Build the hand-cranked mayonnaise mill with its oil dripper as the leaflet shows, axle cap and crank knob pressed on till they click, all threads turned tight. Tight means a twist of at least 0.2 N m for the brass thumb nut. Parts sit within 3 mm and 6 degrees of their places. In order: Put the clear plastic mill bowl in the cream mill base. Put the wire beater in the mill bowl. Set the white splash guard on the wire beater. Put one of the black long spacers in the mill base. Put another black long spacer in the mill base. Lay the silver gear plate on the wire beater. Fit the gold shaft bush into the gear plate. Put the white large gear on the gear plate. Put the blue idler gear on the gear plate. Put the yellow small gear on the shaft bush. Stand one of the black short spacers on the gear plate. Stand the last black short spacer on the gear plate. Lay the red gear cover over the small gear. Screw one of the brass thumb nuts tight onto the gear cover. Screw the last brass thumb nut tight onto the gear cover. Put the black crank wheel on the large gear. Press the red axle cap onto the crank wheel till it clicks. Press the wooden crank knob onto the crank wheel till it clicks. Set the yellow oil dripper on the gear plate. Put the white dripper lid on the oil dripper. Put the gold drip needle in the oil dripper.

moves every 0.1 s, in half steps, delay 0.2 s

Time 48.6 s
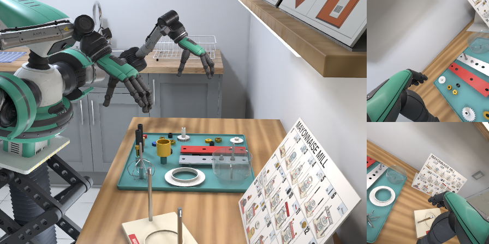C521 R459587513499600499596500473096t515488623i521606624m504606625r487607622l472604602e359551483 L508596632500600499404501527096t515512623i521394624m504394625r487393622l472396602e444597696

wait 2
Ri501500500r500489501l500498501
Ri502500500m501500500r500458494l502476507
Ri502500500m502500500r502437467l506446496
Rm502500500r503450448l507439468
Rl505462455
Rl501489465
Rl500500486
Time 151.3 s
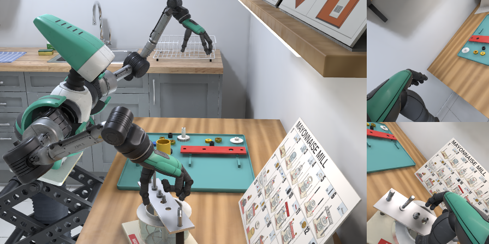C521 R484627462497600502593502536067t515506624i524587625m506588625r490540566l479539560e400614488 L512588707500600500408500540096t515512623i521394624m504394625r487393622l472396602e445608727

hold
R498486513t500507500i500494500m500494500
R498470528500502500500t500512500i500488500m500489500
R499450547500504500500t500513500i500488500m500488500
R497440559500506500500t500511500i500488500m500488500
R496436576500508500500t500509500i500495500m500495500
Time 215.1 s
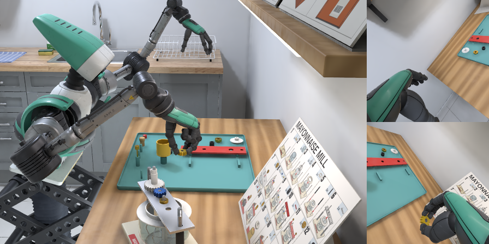C521 R495617508499600501592500540015t515530624i524559625m506561625r490543556l478542551e404614488 L512588707500600500408500540096t515512623i521394624m504394625r487393622l472396602e444608728

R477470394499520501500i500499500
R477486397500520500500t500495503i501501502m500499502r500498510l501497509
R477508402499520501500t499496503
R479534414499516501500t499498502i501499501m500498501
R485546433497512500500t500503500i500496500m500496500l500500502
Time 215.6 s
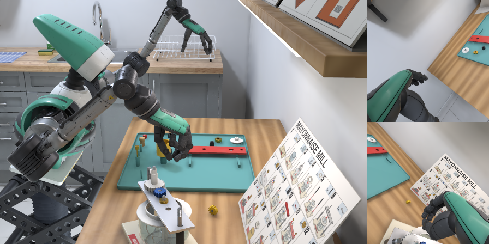C521 R488610479500600502598500521000t516539622i523553624m506555624r490542558l479541553e403613488 L512588707500600500408500540096t515512623i521394624m504394625r487393622l472396602e444608728

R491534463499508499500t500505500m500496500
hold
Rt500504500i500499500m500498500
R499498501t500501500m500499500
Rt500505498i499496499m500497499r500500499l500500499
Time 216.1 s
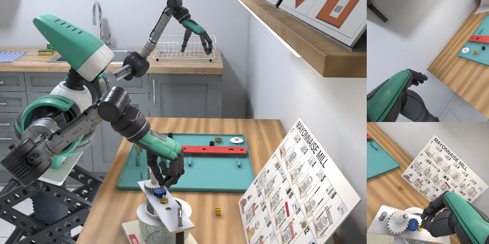C521 R485617464500600502599500511000t515540624i524551625m506551625r490541566l479539560e399615487 L512588706500600500408500540096t515512623i521394624m504394625r487393622l472396602e444608728

R499492499i499497499m500498499
R500474500t500497500i501506501m500506500
R509472510500498500500t500486501i502515501m500513501r500500501
R529496533500494500500t500482501i501517501m500516501l500500501
R547530552500490500500i499512499m500515500
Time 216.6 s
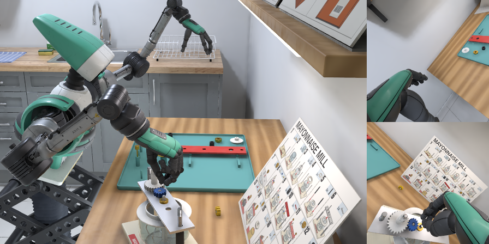C521 R485615464500600501599500511000t515541624i524551625m506551625r490541565l479539559e400615488 L512588706500600500408500540096t515512623i521394624m504394625r487393622l472396602e444608728

R556556563500488500500i499509499
R560568564500488500500
R559574565500488500500
R559578565499486499500
R557578564499486499500
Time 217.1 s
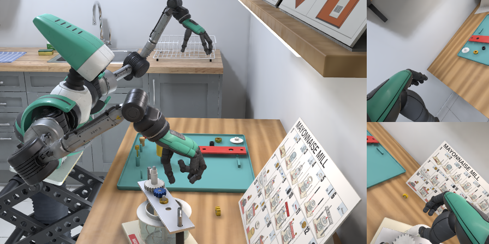C521 R495621475500600501598500518032t515523625i524569625m506570625r490541566l478539560e403616488 L512588707500600500408500540096t515512623i521394624m504394625r487393622l472396602e444608728

R555576561499488499500
R549570555501490499500
R543558548501492499500
R532544536500494500500
R520528522499496499500
